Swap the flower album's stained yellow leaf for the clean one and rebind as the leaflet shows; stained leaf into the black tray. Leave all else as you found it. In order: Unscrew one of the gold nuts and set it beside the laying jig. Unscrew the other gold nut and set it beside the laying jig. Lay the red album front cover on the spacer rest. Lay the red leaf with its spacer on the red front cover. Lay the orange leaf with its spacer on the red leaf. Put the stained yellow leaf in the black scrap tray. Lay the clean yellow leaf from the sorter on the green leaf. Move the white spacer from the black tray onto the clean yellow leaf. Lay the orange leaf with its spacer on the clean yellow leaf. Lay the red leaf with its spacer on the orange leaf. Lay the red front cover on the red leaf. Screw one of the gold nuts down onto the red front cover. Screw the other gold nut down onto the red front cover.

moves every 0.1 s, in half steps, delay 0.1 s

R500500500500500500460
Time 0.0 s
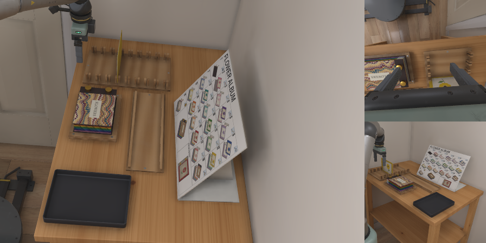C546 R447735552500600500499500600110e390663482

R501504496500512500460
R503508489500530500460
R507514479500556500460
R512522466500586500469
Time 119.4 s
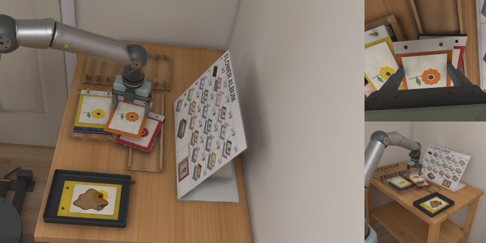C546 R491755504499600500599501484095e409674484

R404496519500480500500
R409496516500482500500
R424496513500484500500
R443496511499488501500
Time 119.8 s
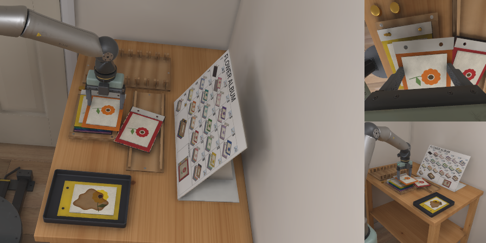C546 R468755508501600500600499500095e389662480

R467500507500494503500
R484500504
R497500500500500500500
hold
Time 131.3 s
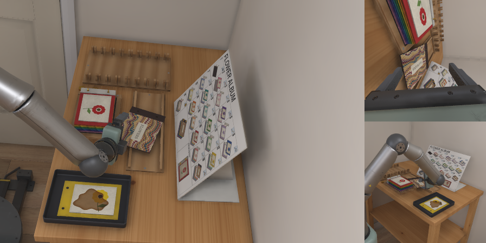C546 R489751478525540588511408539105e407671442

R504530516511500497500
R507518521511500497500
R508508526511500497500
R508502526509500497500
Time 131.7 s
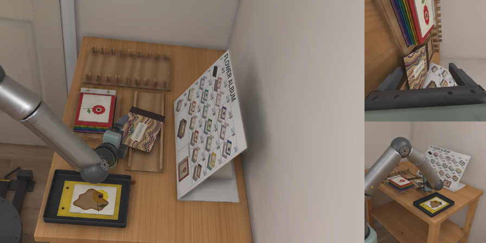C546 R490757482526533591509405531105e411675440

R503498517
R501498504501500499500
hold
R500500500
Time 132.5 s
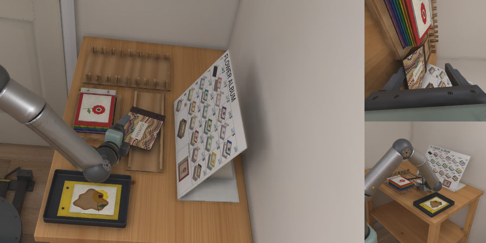C546 R491757485526528592507404527064e412676440

R500500500500500500460
R500500500500500500465
hold
hold
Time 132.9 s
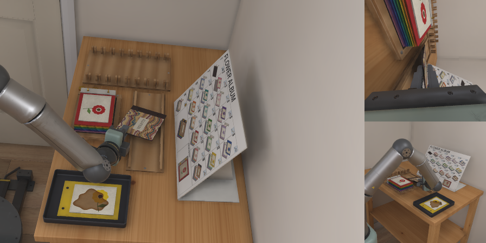C546 R491757485526528592507404527002e412676440

hold
hold
R500472500509500497500
R494446503518498496500
R469448508518492496500
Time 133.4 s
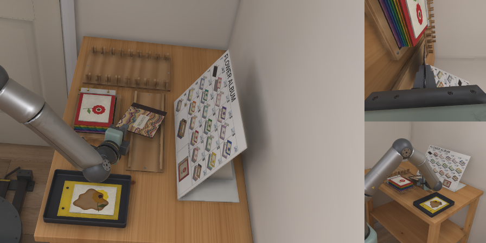C546 R491753485526524593506403523002e412676439

R439464515513484496500
R414482518507478499500
R402496520503476500500
R398502522500474500500
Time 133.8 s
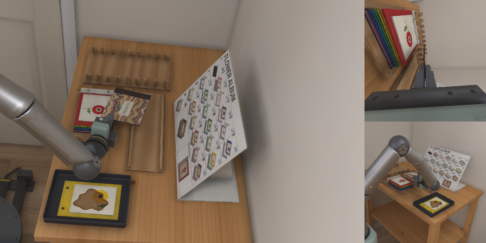C546 R476746488515516598503401516002e407672439

R401504519500474500500
R424510513500480500500
R450514509500486500500
R477510505
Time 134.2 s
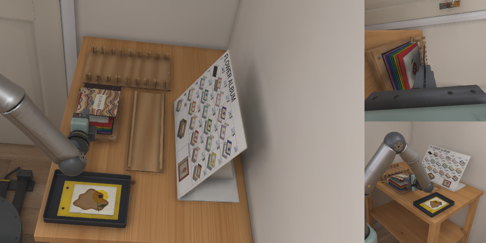C546 R457748492498516599500401516002e402668440

R493504501
hold
hold
hold
R500506500
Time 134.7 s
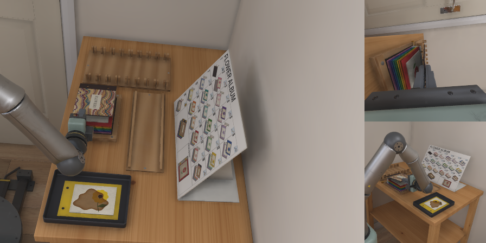C546 R456749492497516599500401516002e402668440

R500512500
R501512501
R500510503
R499510501
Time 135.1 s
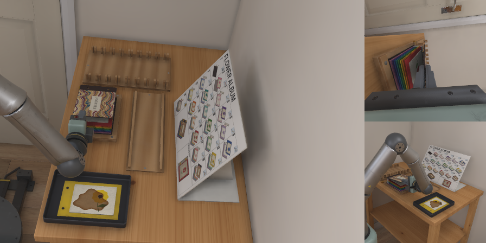C546 R456751492497516599500401516002e403669440

R499510501
R501506501
hold
hold
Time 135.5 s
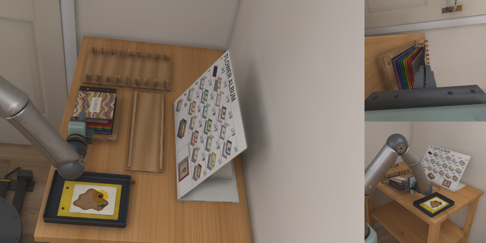C546 R456752492497516599500401516002e404670439

R501500501500500500500
hold
hold
hold
R500500503500500500522
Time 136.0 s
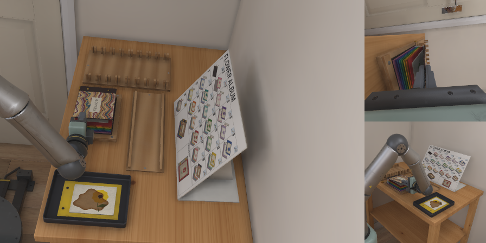C546 R456752492497515599500401515002e404670439

hold
hold
hold
R500500494486500500500
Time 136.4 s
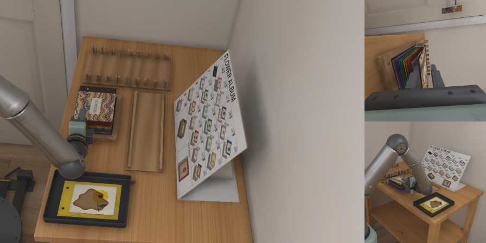C546 R456752493497515599500401515024e405670439

R500504489462502498500
R499508487453502498500
R499512490463500500500
R500516492476500498500
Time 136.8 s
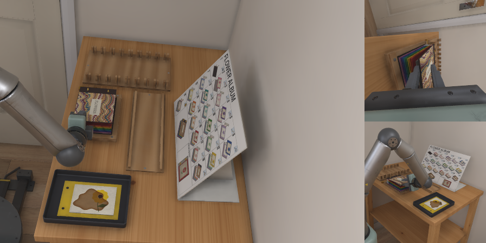C546 R456754490498542591499409542024e396664446

R500518494484500498500
R500514489487500501500
R500506477487500501500
R500486475486500500500
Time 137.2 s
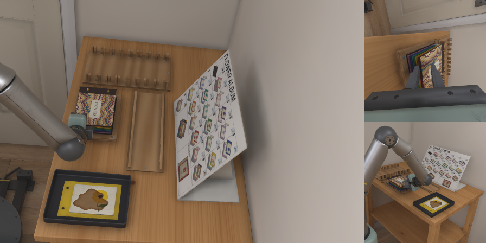C546 R456757487498552585499415552024e394662447

R502462484480500500500
R499460496480500500500
R499478499
hold
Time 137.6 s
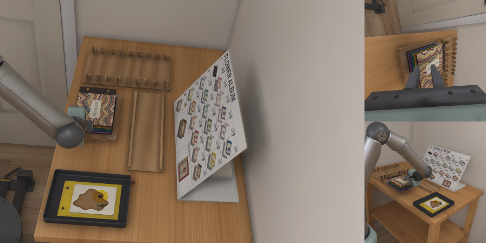C546 R456750485498562579499421562024e387659450

hold
hold
R499490501487476487507
R496482510476450476500
R495488544472440471500
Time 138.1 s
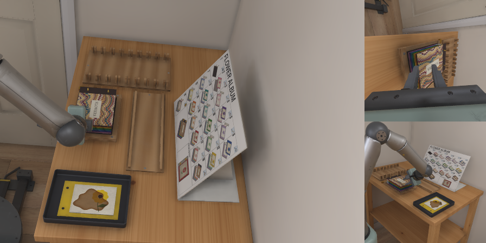C546 R456749485493567574486426565031e386658452

R498502578471438470500
R500510600468436467500
R503512609469432466500
R505510613469432466500
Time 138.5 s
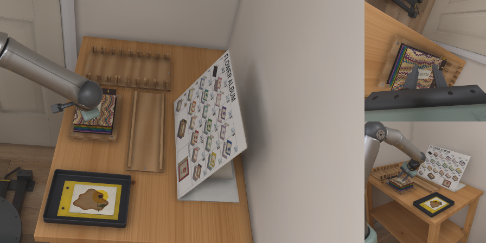C546 R455749503480585549439450561031e388659461

R506510612466432466500
R506508612466432466500
R507510610468432464500
R510520599472440469500
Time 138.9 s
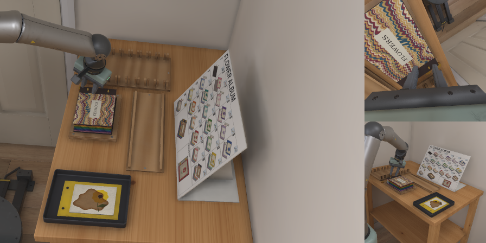C546 R457751525484597520408478532031e393661470

R511534582476450473500
R507552547486470483500
R500558517
R501540499500500500500
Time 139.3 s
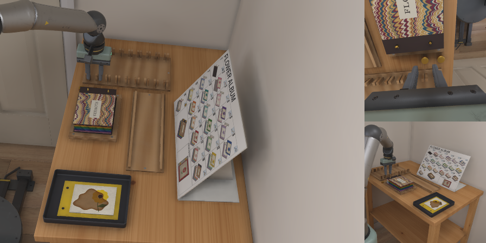C546 R458760543500600500400500497031e399668484

hold
hold
hold
hold
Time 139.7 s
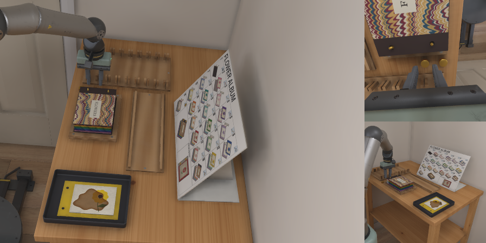C546 R458763542500600500400500497031e400668484

R501522499
R501542499
R500542500
R499530501
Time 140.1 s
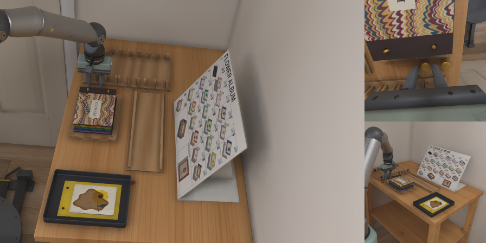C546 R458770542500600500400500498031e402670485

R500516500
hold
hold
R500500500
R500500500500500500469
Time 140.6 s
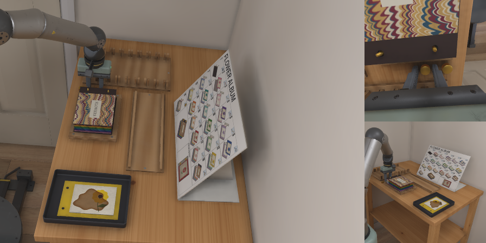C546 R458772542500600500400500498031e402670486

hold
hold
hold
R500496500500496500500
R500472500500470500500
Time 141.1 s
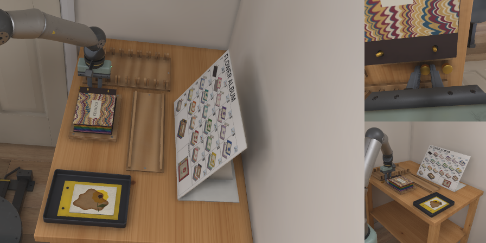C546 R458772542500600500400500498021e402670486

R500442500500440500500
R501420499500416500500
R503418494500400500500
R513444479500392500500
